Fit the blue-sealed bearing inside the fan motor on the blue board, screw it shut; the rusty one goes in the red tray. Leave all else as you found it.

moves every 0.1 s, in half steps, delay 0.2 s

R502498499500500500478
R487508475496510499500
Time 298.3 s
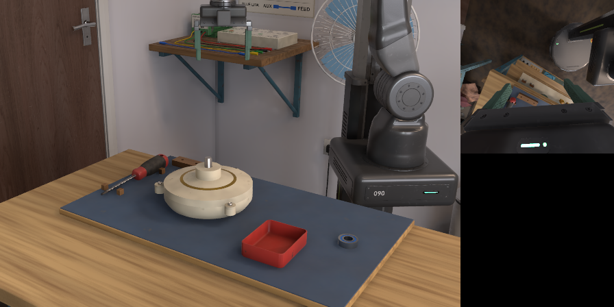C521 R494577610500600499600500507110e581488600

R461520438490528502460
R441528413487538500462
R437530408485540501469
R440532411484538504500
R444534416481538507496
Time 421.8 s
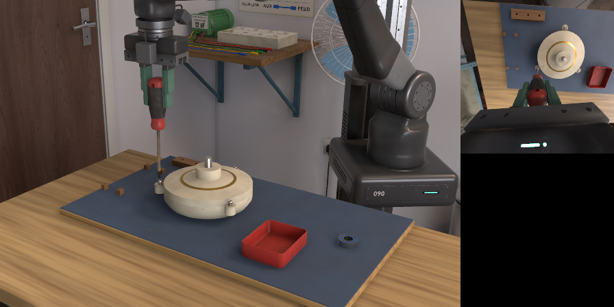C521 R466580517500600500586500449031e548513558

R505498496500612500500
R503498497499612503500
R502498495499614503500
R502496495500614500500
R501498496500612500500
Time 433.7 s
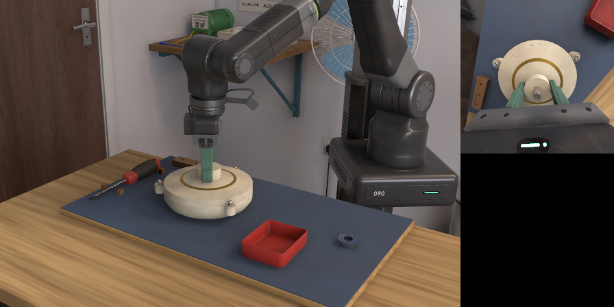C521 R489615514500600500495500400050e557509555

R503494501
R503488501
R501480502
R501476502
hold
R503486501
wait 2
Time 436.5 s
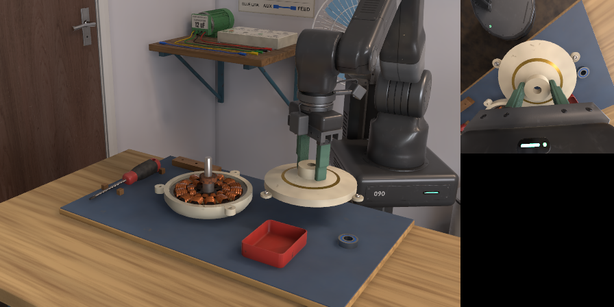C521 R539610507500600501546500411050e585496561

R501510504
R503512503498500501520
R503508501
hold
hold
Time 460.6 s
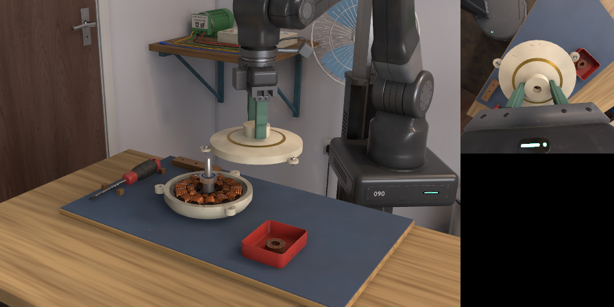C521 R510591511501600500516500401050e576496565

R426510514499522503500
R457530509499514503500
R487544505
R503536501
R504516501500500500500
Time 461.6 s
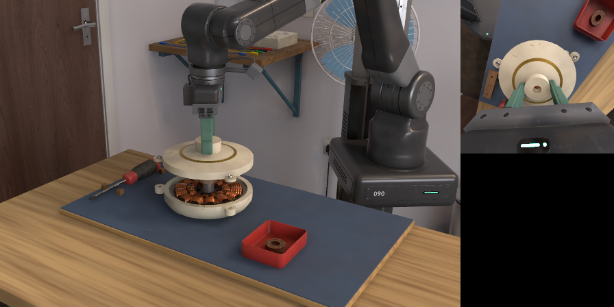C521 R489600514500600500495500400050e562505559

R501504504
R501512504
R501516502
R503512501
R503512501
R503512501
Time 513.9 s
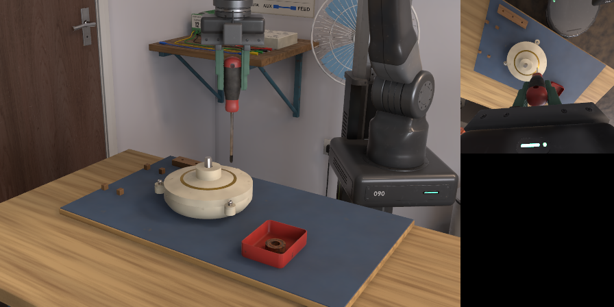C521 R500570510500600500599500511031e573497565

R498494460500394500500
R499494462500394500500
R499496462499394498500
R499498462499396498500
R502512471498408501500
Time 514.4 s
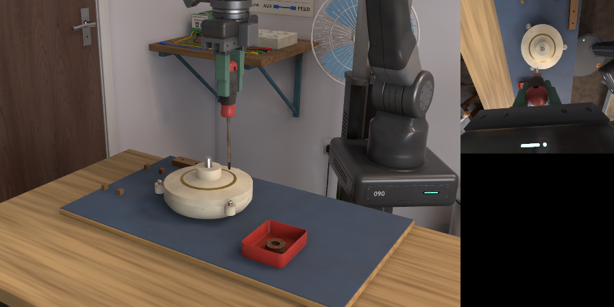C521 R499569499500600501544500590031e570501558

R507524483498426501500
R509524495500458500500
R506516500
R505510502
R503506503
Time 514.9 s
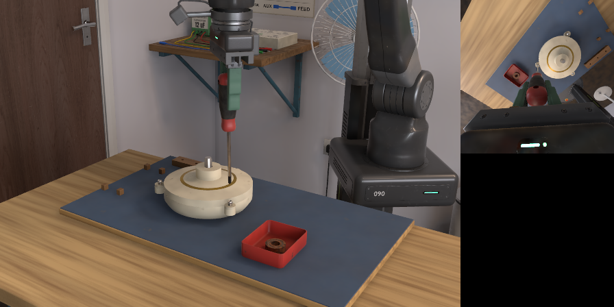C521 R500573492500600500471500596031e569504553

R503502503
hold
hold
hold
hold
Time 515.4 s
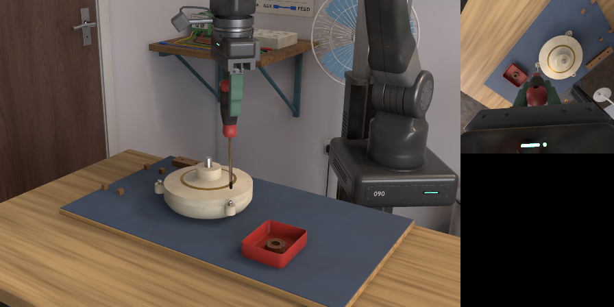C521 R500575492500600500471500596031e569504553

R499514504
R499530504
R499528504500498500500
R501518502
R503514503
R503510501
R503504501
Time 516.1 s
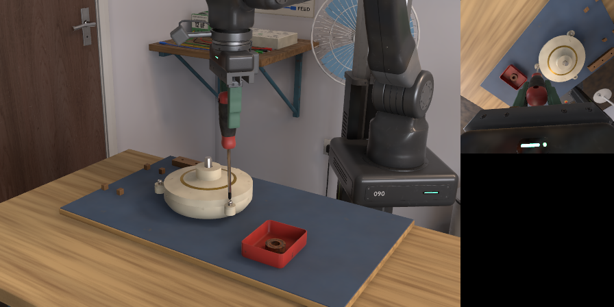C521 R500581492500600500470500596031e568505553

hold
R501504502
hold
R501504502500508500500
R503504501500548500500
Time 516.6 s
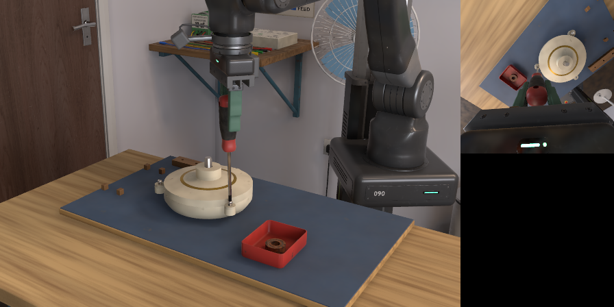C521 R500582492500600500470500596031e568505552

R501504504498590501500
R503504503498610501500
R503504503500614500500
R503504503500614500500
R503504503500614500500
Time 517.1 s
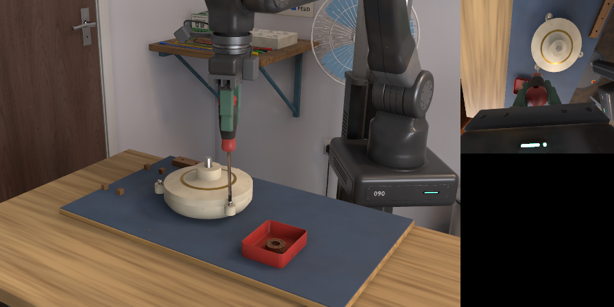C521 R500582493500600500536500593031e568505553

R503504503501614502500
R503504503500614500500
R503504503500614500500
R505504502500614500500
R505504502501614502500
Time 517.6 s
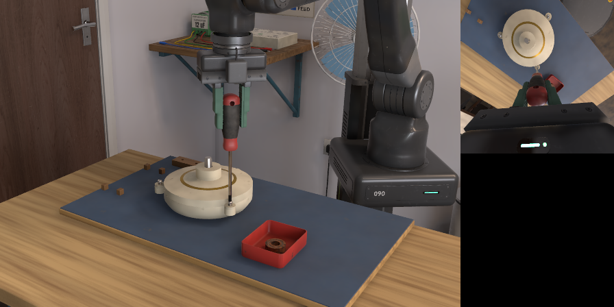C521 R500582493500600500597500524031e568505553

R504504501501614502500
R503504501500614500500
R503504501500614500500
R504504501500614500500
R504504501500614500500
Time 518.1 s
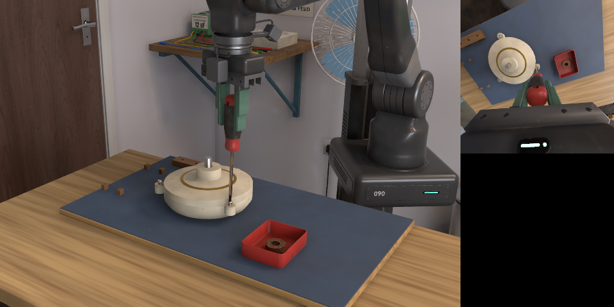C521 R501582492500600500567500426031e568505553

R503504501500614500500
R503504501500614500500
R503504501500614500500
R503504501500614500500
R503504501500614500500
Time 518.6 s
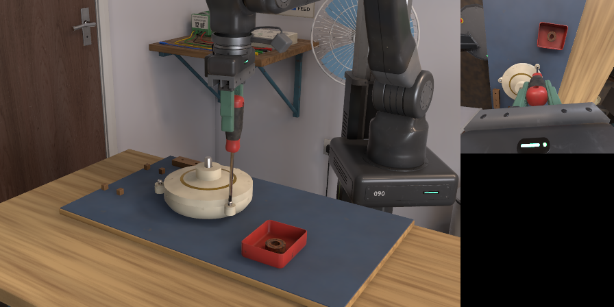C521 R501582492500600500458500409031e568505553

R503502501500606500500
R503494501500568500500
R503486501500518500500
R503486503500456500500
R503492503500410500500
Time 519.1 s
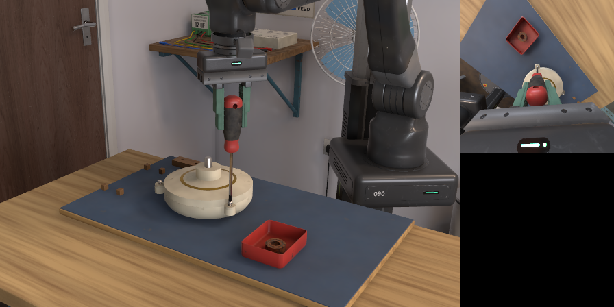C521 R500582492500600500405500470031e568505552

R503496503500392500500
R503498503499388498500
R503498503499388498500
R501498504500388500500
R501496504500388500500
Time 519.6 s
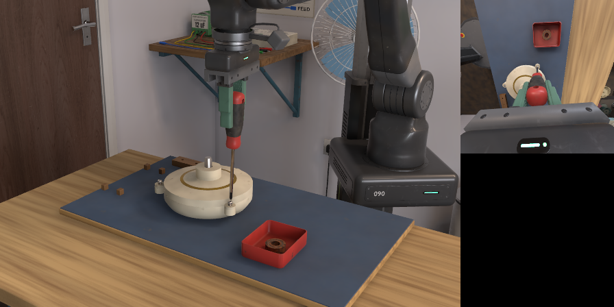C521 R501580492501600500462500407031e569505553

R501496504500388500500
R501498504502388499500
R501498504502386499500
R501498504500386500500
R499498504500388500500
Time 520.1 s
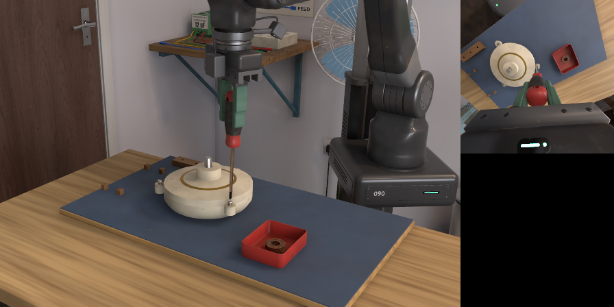C521 R501580492500600500554500416031e569505553

R501498504500388500500
R501498502500388500500
R501498502500388500500
R501498502500386500500
R500498500500386500500
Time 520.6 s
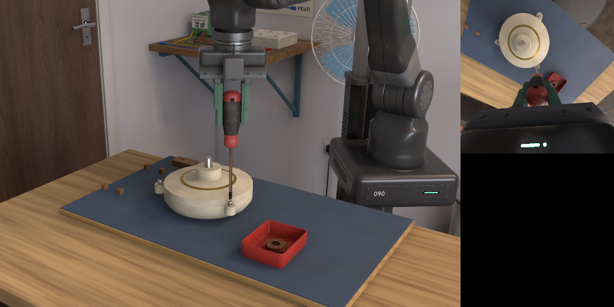C521 R500580493500600500598500518031e569504553

R500496500500388500500
R501498502500388500500
R501498502500388500500
R503500501500388500500
R502504499500394500500
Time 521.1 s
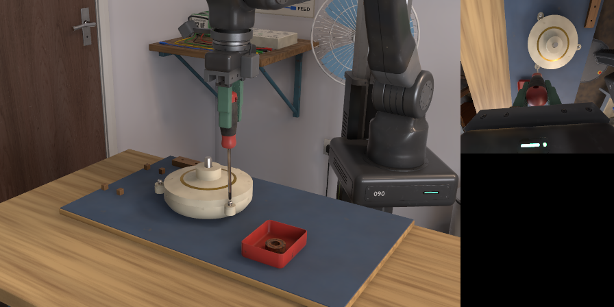C521 R500581492500600500531500595031e568505553

R503508501500434500500
R503510501500478500500
hold
R503504501500500500500
hold
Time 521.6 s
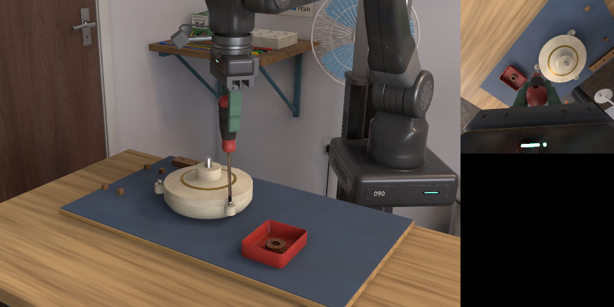C521 R500582492500600500471500596031e568505553

hold
R501504504500548500500
R501504504498596501500
R501504504498614501500
R503504503500614500500
R503504503500614500500
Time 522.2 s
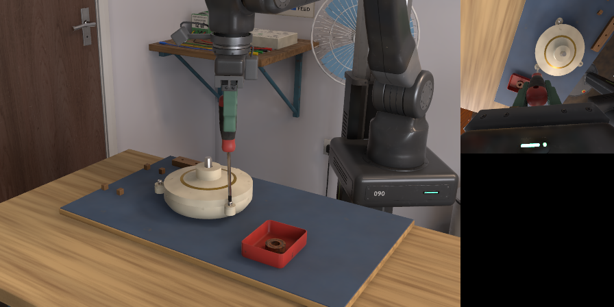C521 R500582492500600500515500599031e568505553

R503504503500616500500
R503504503500616500500
R503504503500614500500
R505504502500614500500
R505504502500616500500
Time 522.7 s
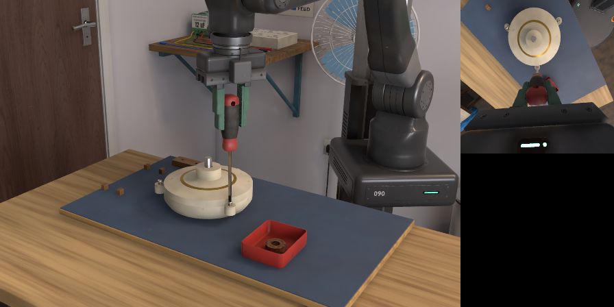C521 R500582493500600500594500534031e568505553

R504504501500616500500
R504504501500614500500
R504504501500614500500
R504504501498616501500
R503504501498616501500
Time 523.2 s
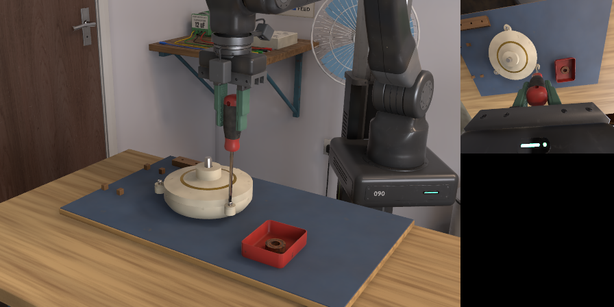C521 R500582493500600500582500442031e568505553

R502504499500614500500
R502504499500614500500
R503504501499616503500
R503504501499616503500
R502504499500614500500
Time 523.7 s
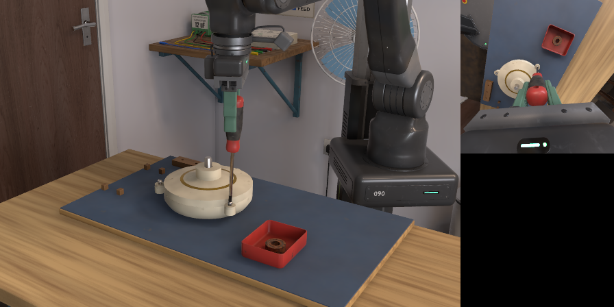C521 R501582492500600500478500402031e568505552

R500504500500614500500
R503502501498608501500
R503494501498568501500
R503486501500518500500
R503486501500458500500
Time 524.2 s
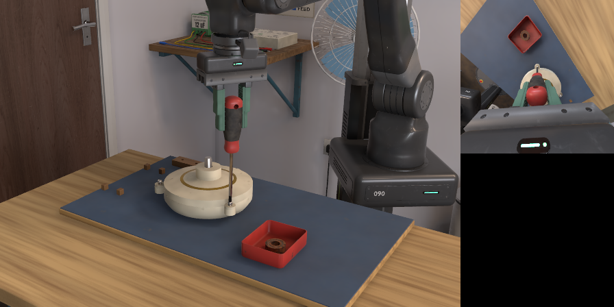C521 R500582492500600500406500466031e568505552

R503492503500410500500
R503496503500392500500
R503498503500388500500
R503498503500388500500
R502498506502388499500
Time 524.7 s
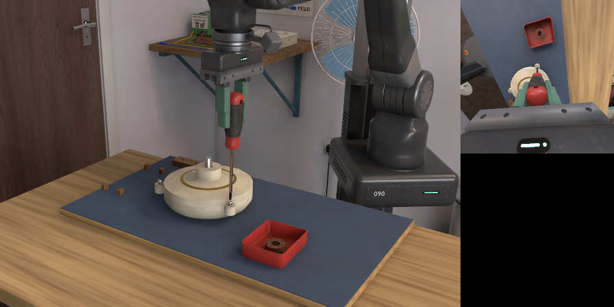C521 R501581492500600500443500418031e569505553

R502498506502388499500
R501498504499388498500
R501496504499386498500
R501496504500386500500
R501498502500388500500
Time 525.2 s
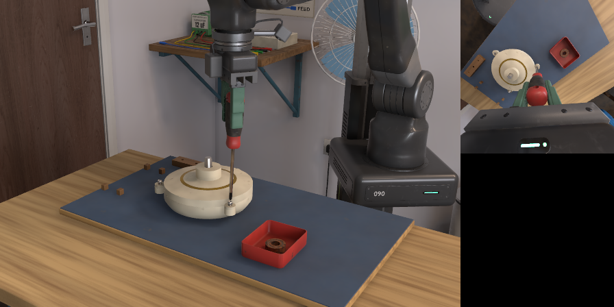C521 R501581492501600500545500411031e569505553

R501498502500388500500
R499498503500388500500
R499498504500388500500
R501498502500386500500
R501498502500386500500
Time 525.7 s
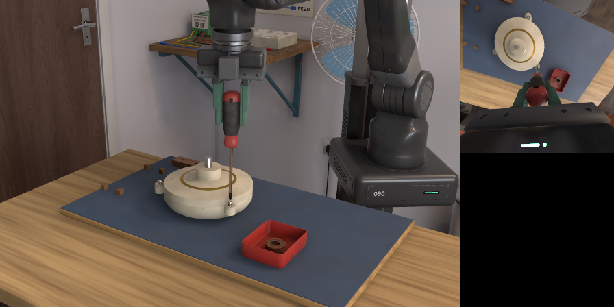C521 R500581493500600500600500496031e569505553

R501498502500388500500
R501498502500388500500
R500496500500388500500
R502496499500388500500
R503500501500386500500
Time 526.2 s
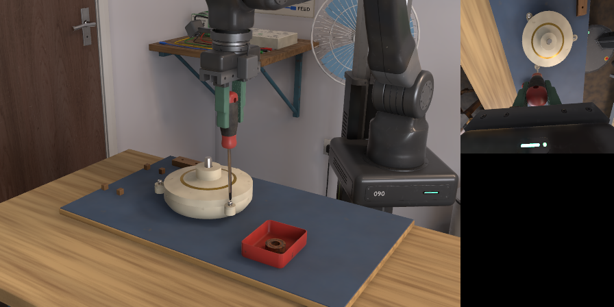C521 R500581493500600500560500580031e568505553

R503504501500394500500
R503508501500436500500
R503510501500478500500
R501506502
hold
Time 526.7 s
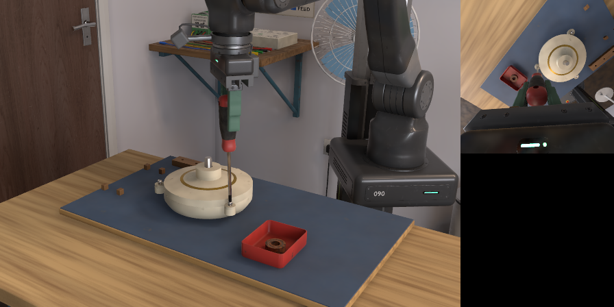C521 R500582492500600500472500596031e568505552

hold
hold
R503504503498548501500
R501504504498596501500
R501504504500612500500
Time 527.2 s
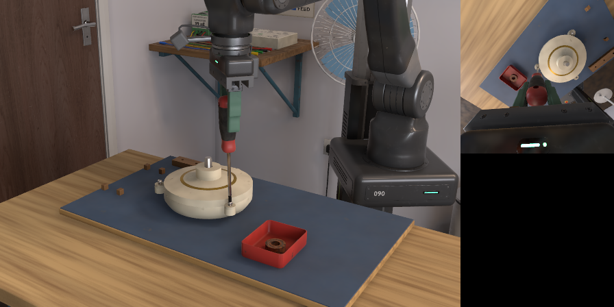C521 R500582492500600500475500597031e568505552

R503504503500614500500
R503504503501616502500
R503504503501614502500
R503504503500614500500
R503504503498616501500
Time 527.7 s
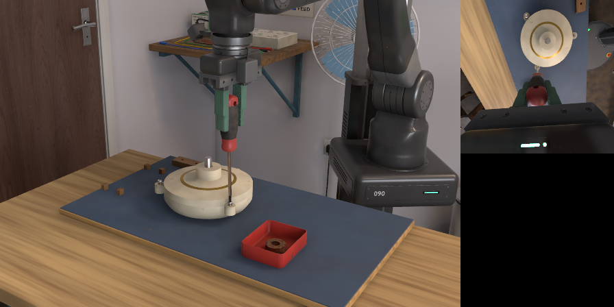C521 R500582493500600500572500570031e568505553

R505504502500616500500
R504504501500614500500
R504504501500614500500
R505504502498616501500
R504504501498616501500
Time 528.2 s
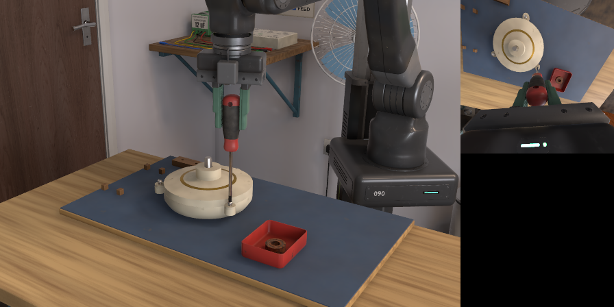C521 R500582493500600500596500471031e568505553

R503504501500614500500
R502504499500614500500
R504504501500616500500
R504504501501616502500
R503504501500614500500
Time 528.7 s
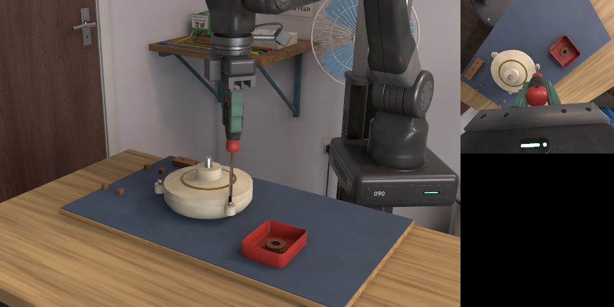C521 R501582492500600500520500402031e568505553

R501504502498614501500
R503504501498616501500
R502504499500616500500
R502502499500606500500
R503494501500566500500
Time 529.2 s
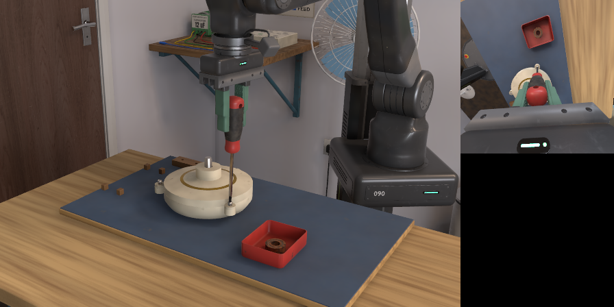C521 R501582492500600500424500436031e568505553

R503486501500518500500
R503486503500458500500
R503492503500410500500
R503496503500392500500
R503498503499388498500
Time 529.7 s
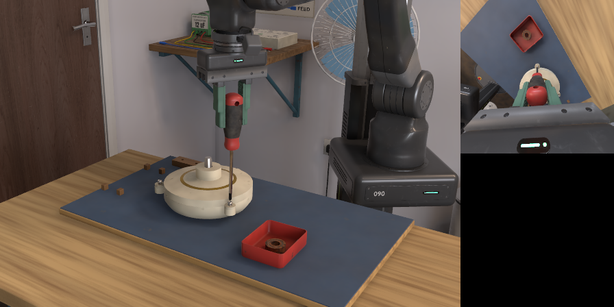C521 R501581492500600500415500448031e568505553

R503498503499388498500
R501498504500388500500
R502498506500388500500
R501498504500388500500
R501496504500388500500
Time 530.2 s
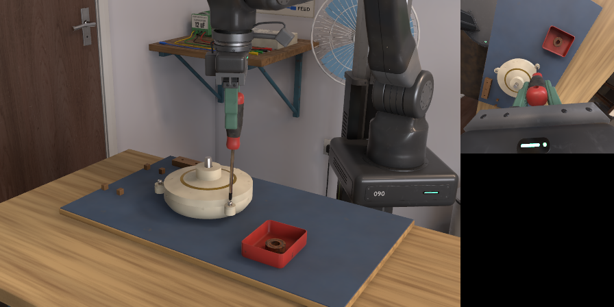C521 R501581492500600500504500400031e569505553

R501498504502386499500
R501498504502386499500
R499498503500388500500
R499496503500388500500
R501498504500388500500
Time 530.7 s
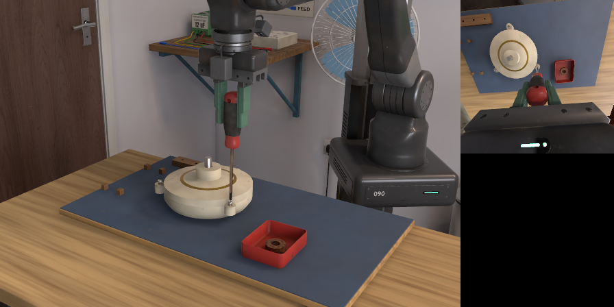C521 R501581493500600501590500456031e569505553

R501498502500388500500
R501496502500388500500
R501498502500386500500
R501498502500386500500
R500498500500388500500
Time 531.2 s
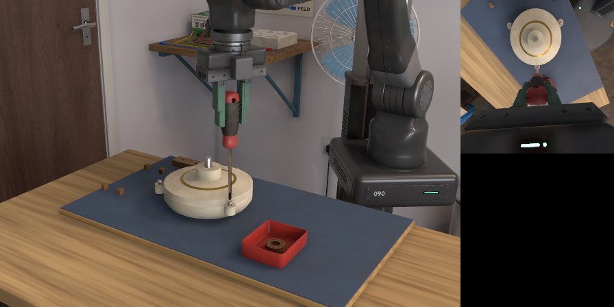C521 R500581493500600500582500557031e569505553

R502498499500388500500
R503500501500388500500
R503502501500394500500
R503508501500434500500
R503512501
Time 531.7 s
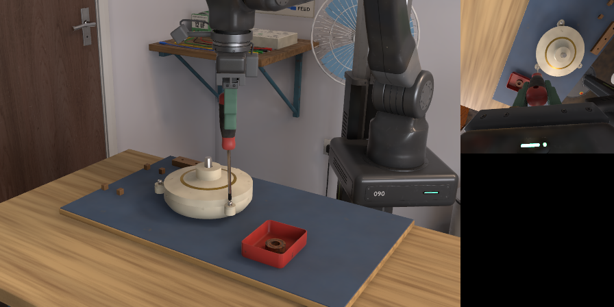C521 R500581492500600500500500600031e568505553

hold
R501504502500500500500
hold
hold
R501504504500548500500
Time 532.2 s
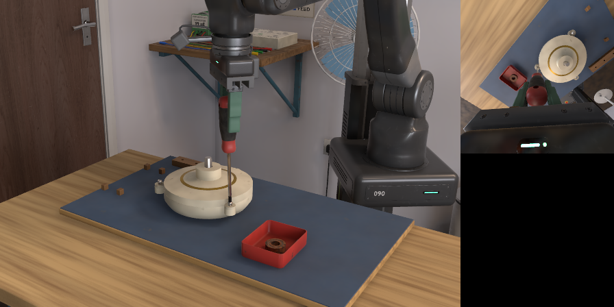C521 R500582492500600500471500596031e568505552

R501504504500596500500
R503504503500614500500
R503504503501614502500
R503504503501614502500
R503504503498616501500
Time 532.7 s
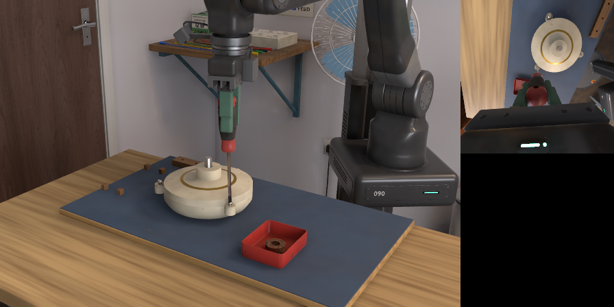C521 R500582492500600500536500593031e568505552

R503504503498616501500
R503504503500614500500
R503504501500614500500
R504504501500616500500
R504504501499616503500
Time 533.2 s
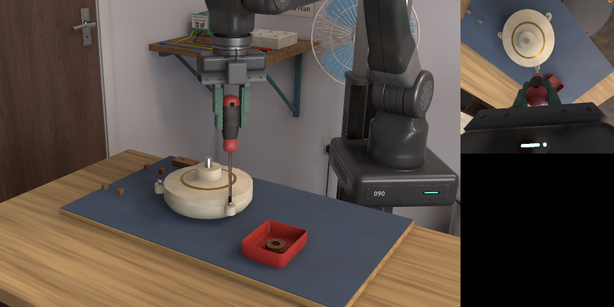C521 R500582493500600500597500524031e568505553

R504504501499614503500
R503504501498614501500
R503504501498616501500
R503504501498616501500
R502504499500614500500
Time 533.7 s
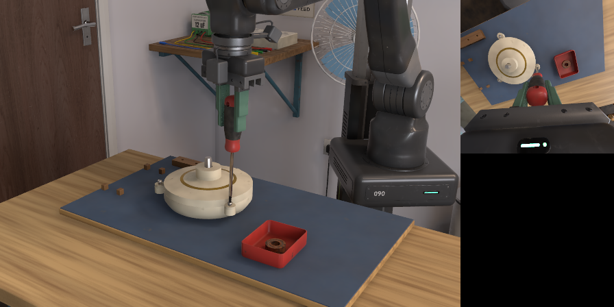C521 R501582493500600500568500426031e568505553

R502504499500614500500
R502504499501616502500
R503504501499616503500
R503504501499614503500
R500504500500614500500
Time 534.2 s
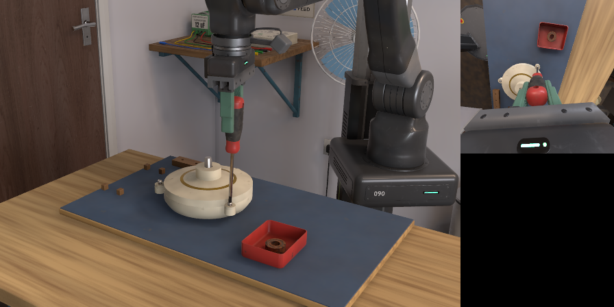C521 R501583492501600500467500405031e568505552

R500502500500608500500
R503494501501568502500
R503486503499518503500
R503486503500458500500
R503492503500410500500
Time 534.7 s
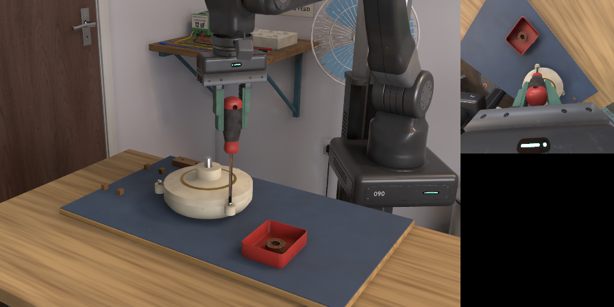C521 R500582492500600500405500469031e568505552

R503498501500392500500
R503496503499388498500
R503498503501388497500
R501498504500388500500
R501498504500388500500
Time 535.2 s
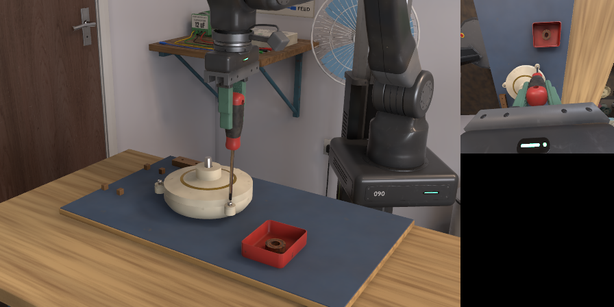C521 R501581492500600500452500412031e569505553

R502496506500388500500
R501498504500386500500
R501498504500386500500
R501498504502388499500
R499498504502388499500
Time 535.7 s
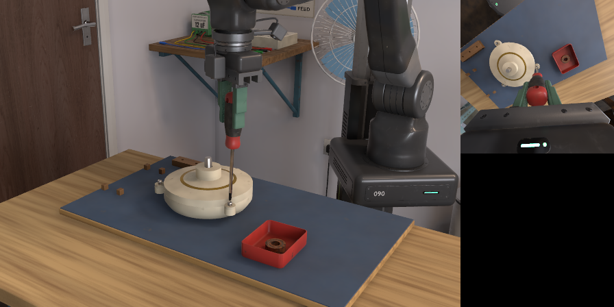C521 R501581492500600500563500422031e569505553

R499498503500388500500
R501496502500388500500
R501496502500386500500
R501498502500386500500
R501498502500388500500
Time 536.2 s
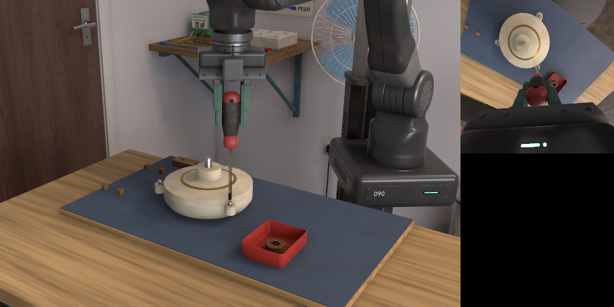C521 R500581493500600500598500518031e568505553

R500498500500388500500
R500498500500388500500
R503498501500388500500
R503500501500386500500
R503502501500394500500
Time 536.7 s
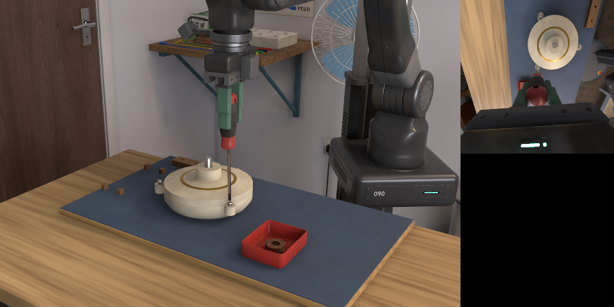C521 R500581492500600500532500595031e568505553

R503508501500436500500
R503510501500478500500
R503506501
hold
R501504502
